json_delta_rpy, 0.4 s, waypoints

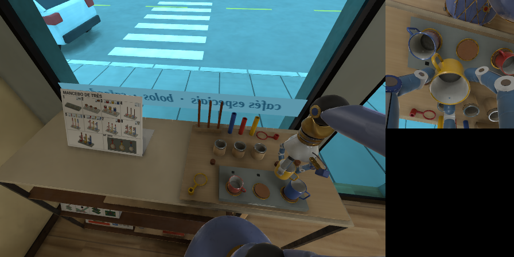R 360 -127 198, 0 -1 -100, 28 96 -1, 49, tips 0 -32 146, 27 16 146, -30 17 146. Base. Camera 20 161 698, 69 9 -71, 12 -99 0

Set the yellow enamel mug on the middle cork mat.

{"arm": {"position": {"x": -23.9, "y": 45.8, "z": -62.3}, "rotation": {"roll": 0.8, "pitch": 0.2, "yaw": 12.4}, "grip": 0.24, "thumb": {"thumb_x": 0.0, "thumb_y": 10.3, "thumb_z": -3.1}, "index": {"index_x": -12.9, "index_y": -8.4, "index_z": -4.8}, "middle": {"middle_x": 13.2, "middle_y": -6.9, "middle_z": -4.2}}, "base": {"forward": -0.1, "left": -0.1, "turn_left": 0.0}}
